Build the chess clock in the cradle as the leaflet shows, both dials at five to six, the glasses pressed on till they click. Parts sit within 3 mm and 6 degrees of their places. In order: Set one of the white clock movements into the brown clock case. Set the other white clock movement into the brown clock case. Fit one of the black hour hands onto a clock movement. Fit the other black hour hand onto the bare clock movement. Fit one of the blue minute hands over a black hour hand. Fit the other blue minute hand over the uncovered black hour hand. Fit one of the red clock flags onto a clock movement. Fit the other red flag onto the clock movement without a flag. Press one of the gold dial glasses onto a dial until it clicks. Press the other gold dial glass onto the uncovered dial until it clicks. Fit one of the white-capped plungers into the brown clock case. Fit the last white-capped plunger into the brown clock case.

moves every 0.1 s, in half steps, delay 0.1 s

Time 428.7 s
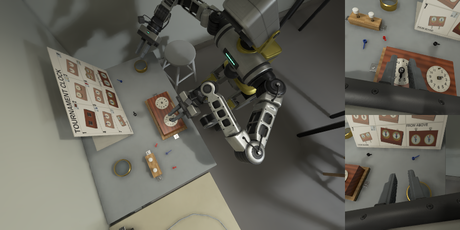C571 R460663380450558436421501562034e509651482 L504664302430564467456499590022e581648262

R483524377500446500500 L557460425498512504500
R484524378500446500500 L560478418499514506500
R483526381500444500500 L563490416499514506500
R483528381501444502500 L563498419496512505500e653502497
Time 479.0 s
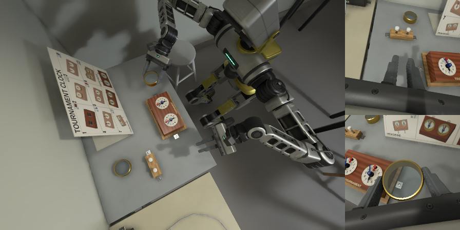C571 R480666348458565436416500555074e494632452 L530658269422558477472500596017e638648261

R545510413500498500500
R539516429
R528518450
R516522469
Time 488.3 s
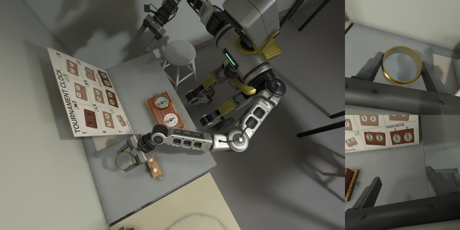C571 R464658402434557451441500580087e524647494 L455669261423553464458500591074e570647269

L583478585502544499500
L584488587500544500500
L587498587502544499500e579500468
L588502589502544499500e576498474
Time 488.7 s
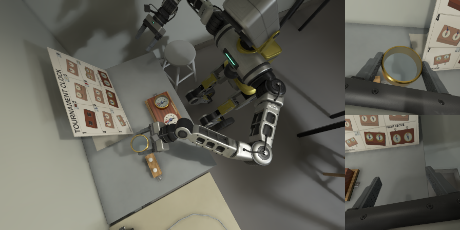C571 R465658402434557451441500580087e524647494 L470664277416553486484500599074e584647261

L588506589502542499500e570500480
L587510587499540498500
L579512578499534498500
L567516567502528499500
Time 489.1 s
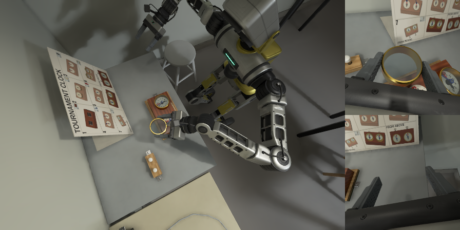C571 R464658402434557451441500580087e524648494 L492666298417553515518501598074e602648257

L548520548502522499500
L531522531502516499500
L514516515
L505508504500502500500
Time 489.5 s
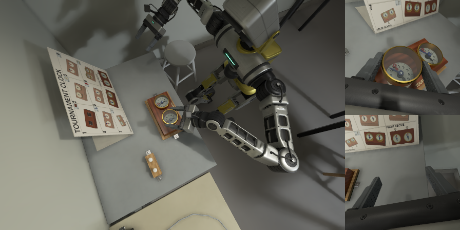C571 R464658402434557451441500580087e524648494 L501670307420554527532500595074e607650256

hold
hold
L497512499
L497524499501500502500
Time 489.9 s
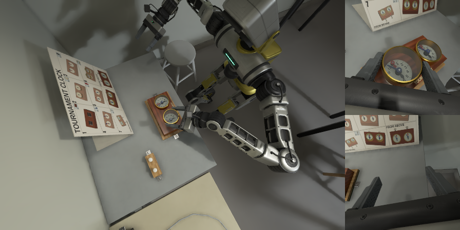C571 R465658402434557451441500580087e524647494 L501670307420553527532500595074e607650256

L500528500
L502524499
L500518500
L500514500
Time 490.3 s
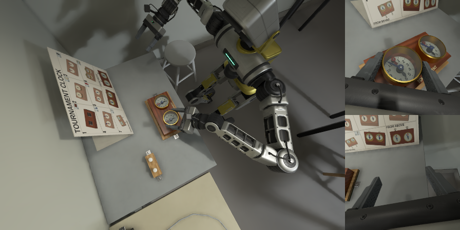C571 R465658402434557451441500580087e524647494 L501676307420553528532500595074e607652256

L500510500
L500508500
L502510499
L503512501
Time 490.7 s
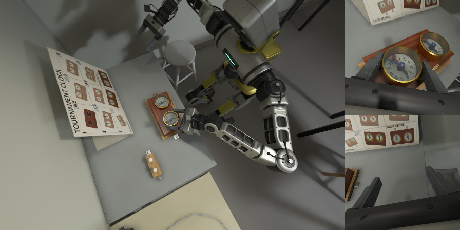C571 R465658402434557451441500580087e524647494 L501678307420553528532500595074e608653256

L504514500
L507522500
R499500498 L509528499
L511532498
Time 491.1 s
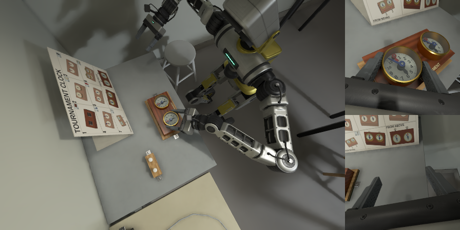C571 R465658402434557451441500581087e524647494 L501678307418551528532501595074e608654256

L511534498
hold
hold
L511532498
L508524498
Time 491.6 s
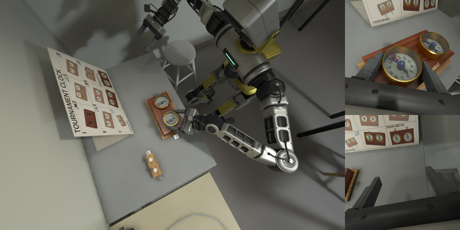C571 R464658402434557451441500581087e524647494 L501678307417549528533501595074e609654256

L504516500e493490500
L502508499
L500502500
L499498498
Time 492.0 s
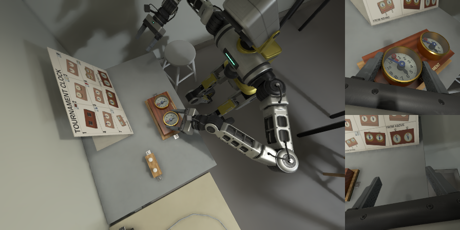C571 R464658402434557451441500580087e524647493 L501678307419551528532500595074e608653256

L499496498
hold
hold
hold
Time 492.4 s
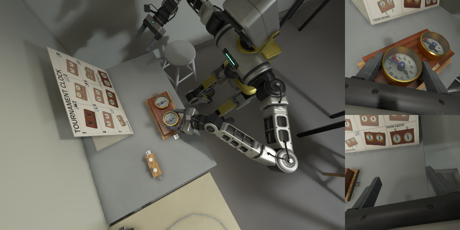C571 R464658402434557451441500580087e524647493 L501678307420553528532500595074e607652256

L500492500
L500486500
L501480502
L500478500
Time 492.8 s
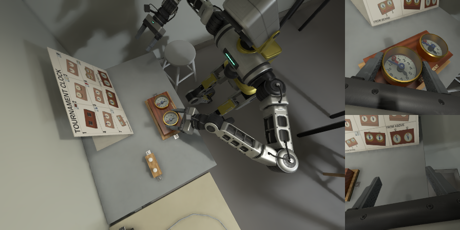C571 R464658402434557451441500580087e524647493 L501675307420553527532500595074e607651256

L500484500
L500490500
L500494500
hold
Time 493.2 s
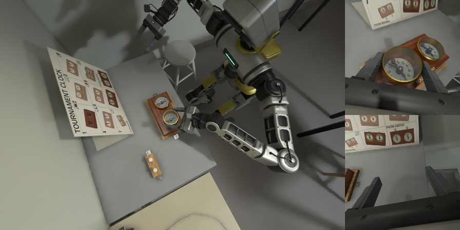C571 R464658402434557451441500580087e524647493 L501673307420553528532500595074e607651256

hold
L500504500500498504500
L501508502500498507500
L501516502501500506500
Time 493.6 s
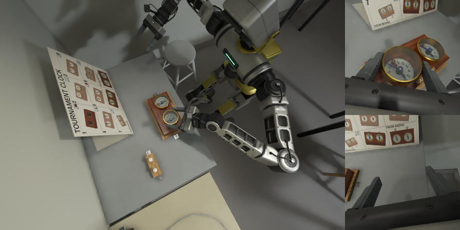C571 R464658402434557451441500580087e524647493 L501673307418551527531501595074e608651256

L500520500
L499518498
L500516500
L500512500
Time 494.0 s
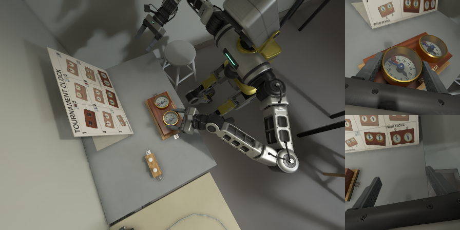C571 R464658402434557451441500580087e524647493 L501677307417549527532501595074e609653256

L502508499
L502510499
L503512501
L504518500
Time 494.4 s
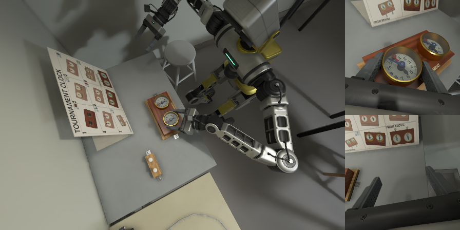C571 R464658402434557451441500580087e524647493 L501678307417549527532501595074e609654256

L509526499
L511532498
L512538497
hold
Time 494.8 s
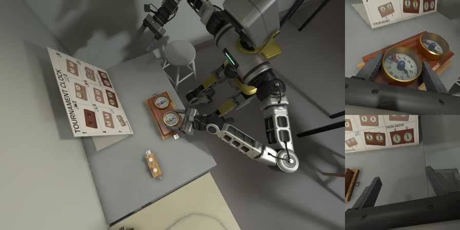C571 R464658402434557451441500581087e524647494 L501678307415545528532501595074e610655256

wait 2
L511536498
L509528499
L504518500
L502510499
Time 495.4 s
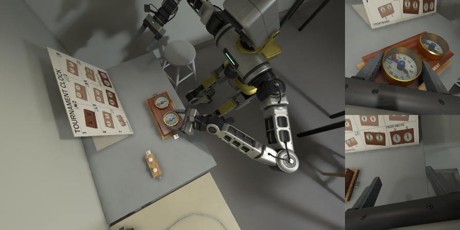C571 R465658402434557451441500581087e524647494 L501678307415545528532501595074e610655256

L500504500
L500500500
L500498500
hold
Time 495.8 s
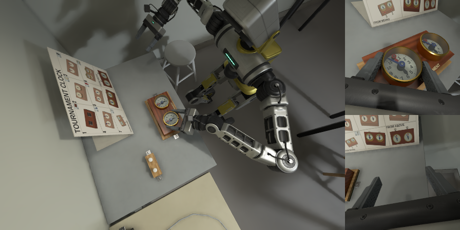C571 R464658402434557451441500580087e524647493 L501678307417549528532500595074e609654256

hold
hold
hold
L500498500
hold
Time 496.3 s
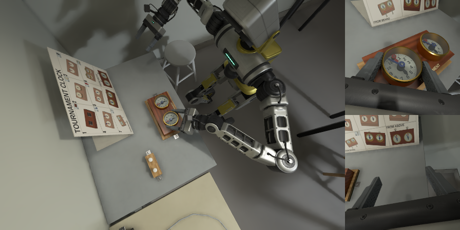C571 R464658402434557451441500580087e524647493 L501678307418549527532500595074e609654256

hold
hold
L501492502e502490499
L501484502
L502476499
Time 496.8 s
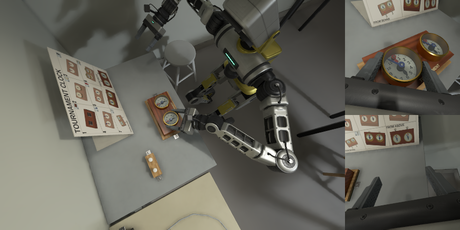C571 R464658402434557451441500580087e524647494 L501677307417549528532500595074e609653256

L500472500
L500470500
L500474500
L500480500
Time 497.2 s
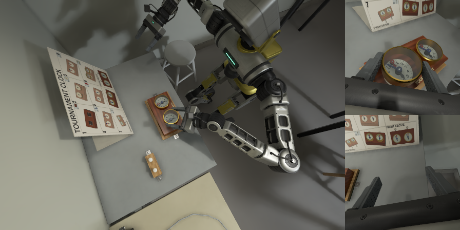C571 R464658402434557451441500580087e524647494 L501671308418549527532501595074e608651256

L500488500
L500494500
hold
hold
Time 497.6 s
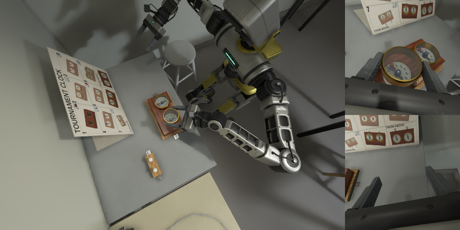C571 R464658402434557451441500580087e524647494 L501668307418549527532500595074e608650256

hold
L499510498
L499520498501500502500
L499524498502500503500
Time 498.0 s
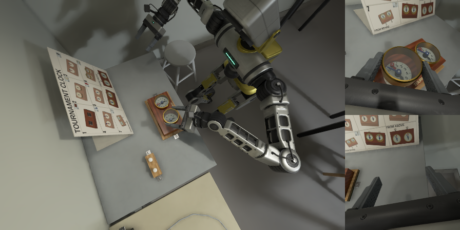C571 R464658402434557451441500580087e524647494 L501670307417549528532500595074e608651256

L500524500501500506500
L500524500
L500522500
L500518500
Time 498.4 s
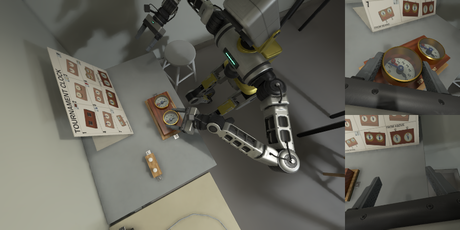C571 R464658402434557451441500580087e524647494 L501675307416546528532501595074e610653256

L500516500
L502512499
L502508499
L501508502
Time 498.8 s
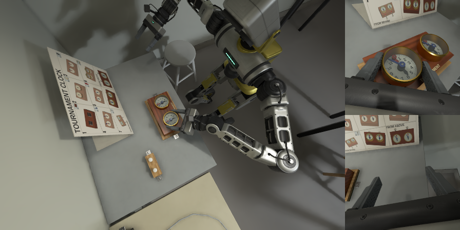C571 R464658402434557451441500580087e524647494 L501678307416546528532501595074e610655256

L502512499499500498500
L504516500500500496500
L508524498499500494500
L511530498498500492500
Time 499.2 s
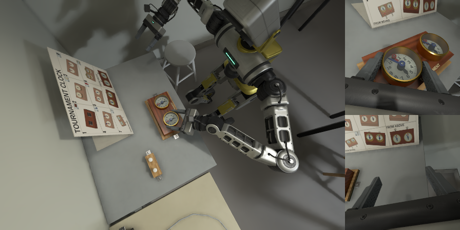C571 R464658402434557451441500580087e524647494 L501678307416546528532501595074e610655256

L511534498496500490500
L511536498
hold
hold
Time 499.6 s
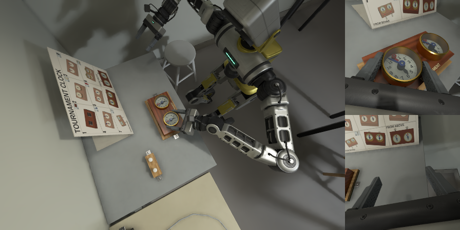C571 R465658402434557451441500580087e524647494 L501678307415545528532502595074e611655256

L511536498502500485500
L511536498503500482500
hold
L511536498
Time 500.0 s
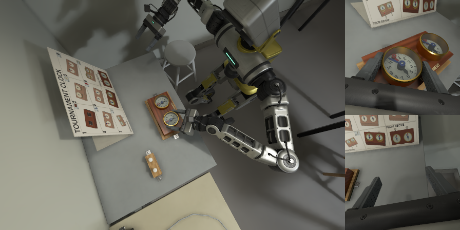C571 R465658402434557451441500581087e524647494 L501678307416547529533500595074e610655256

hold
hold
L508526498501498490500e496492500
L504516500500498493500e497494499
L502508499500500496500
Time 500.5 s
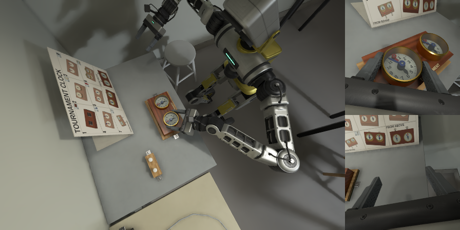C571 R465658402434557451441500581087e524647494 L501678307416546529532500595074e610654256

L500502500500500500513
L500500500
hold
hold
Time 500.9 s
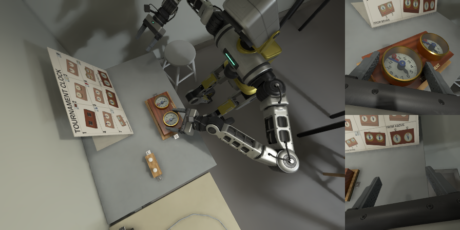C571 R464658402434557451441500580087e524647493 L501678307416547528532500595087e610654256

L500500500499500498500
L499500498498500492500
L499500498495500484500
L498502501491502477500
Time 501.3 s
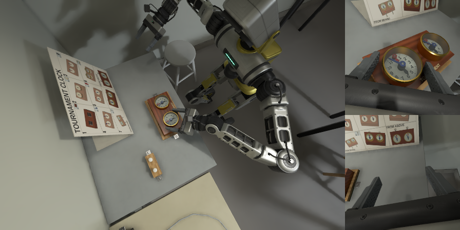C571 R464658402434557451441500580087e524647493 L501678307419552527532500595087e608653256

L499504503489502471500
L498504501489500467500
L500502500488500465500
L500504500486500466500
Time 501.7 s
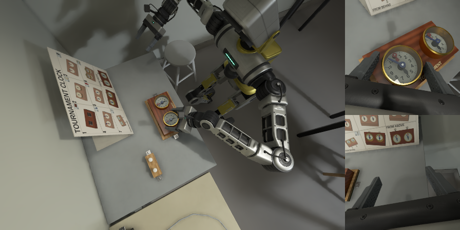C571 R464658402434557451441500581087e524647493 L501679307434572523533500595087e598648257

L500504500487500468500
L500504500489500471500
L500502500493500476500
L502502499496500486500
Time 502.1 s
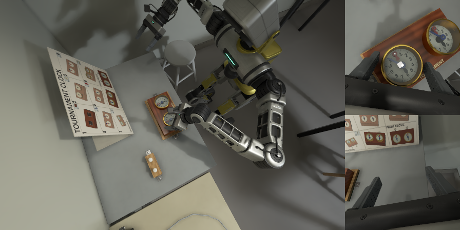C571 R464658402434557451441500581087e524647493 L501680307451586517533500594087e588643260

hold
L500500500
hold
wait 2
L500502500500500500475
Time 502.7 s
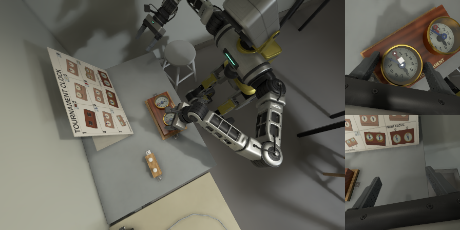C571 R464658402434557451441500580087e524647493 L501679307453587516533500594087e587642260

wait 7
L500504500
L502508499499500498500
L504516500498500497500
L506526499499500494500e498498501
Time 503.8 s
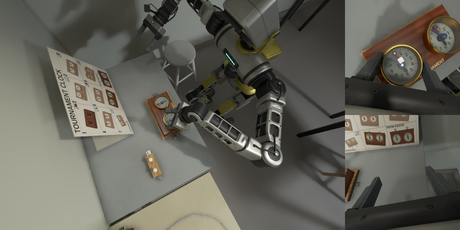C571 R464658402434557451441500580087e524647493 L501680307453587516533500594074e587643260

L508534498499500491500
L511540498497500488500
L511544498
hold
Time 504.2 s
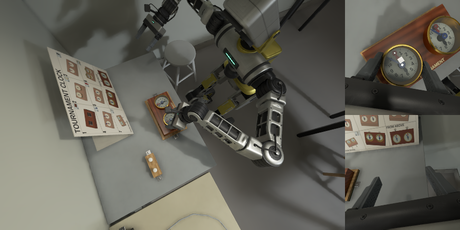C571 R465658402434557451441500580087e524647494 L501680307453587516533501594074e587642261

L511544498
R499500498
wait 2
L508532498499500491500
L506520499500500496500
L502510499501500497500
L500502500500500500500
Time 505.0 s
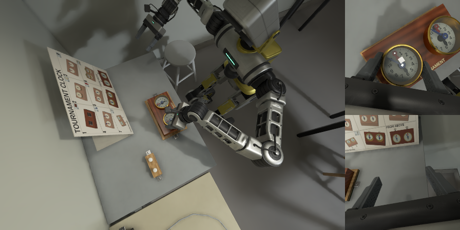C571 R464658402434557451441500581087e524647494 L501680307453587516533500595074e587642261

L500498500
L500496500
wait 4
L500492500
hold
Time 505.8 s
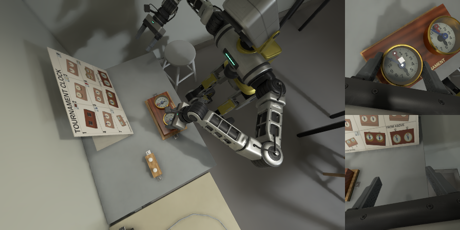C571 R464658402434557451441500580087e524647493 L501680307453587516533500595074e587642261

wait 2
L500498500
L500500500500500500500
L500502500
L500500500500500500513
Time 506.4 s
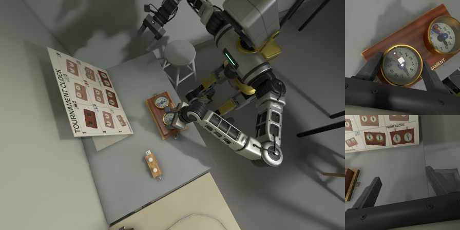C571 R464658402434557451441500580087e524647494 L501680307453587516533501594074e587642261

L500500500
hold
hold
L502500499
L503482501
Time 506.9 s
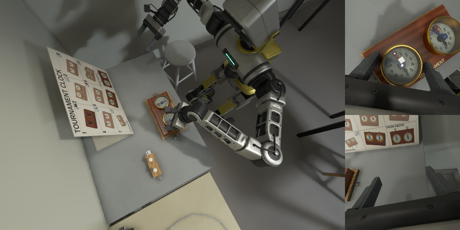C571 R464658402434557451441500580087e524647494 L501680307453587515533501594087e587642261

L502460499501498502500
L504440495501494506500
L509430485502486511500
L528434462501476516500
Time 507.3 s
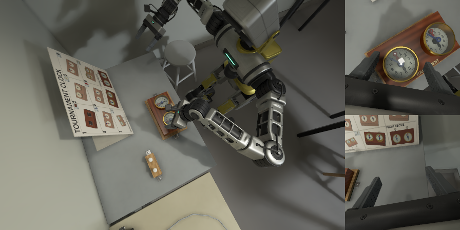C571 R464658402434557451441500580087e524647494 L501670306450585514530501596087e589638261

L547444436500468523500
L559464421501464528500
L562480417501462528500
L562490415501462528500
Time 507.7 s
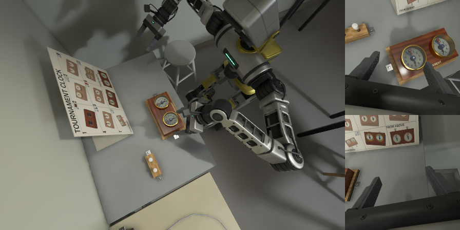C571 R464658402434557451441500580087e524647494 L512659292434575500505504600087e611640256

L563494416500464526500
L558496427500468523500
L549498439502476518500
L536498452500482512500
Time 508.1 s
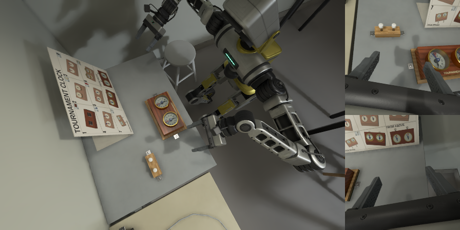C571 R464658402434557451441500580087e524647494 L524658277423562484481502598087e629645258

L526498465500488507500
L513500483
hold
hold
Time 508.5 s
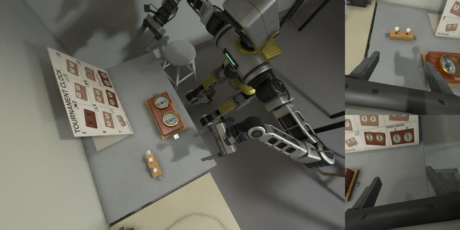C571 R464658402434557451441500580087e524647494 L530658269421557477472500596087e639648261

hold
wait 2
L500504500
hold
hold
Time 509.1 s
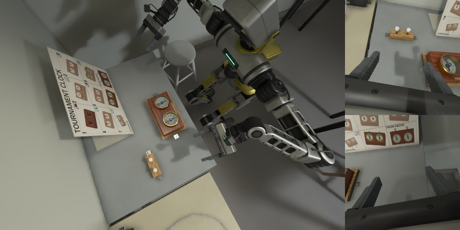C571 R464658402434557451441500580087e524647494 L530658269422558477472500596087e639648261

hold
B500500503
B503500512
B507500526
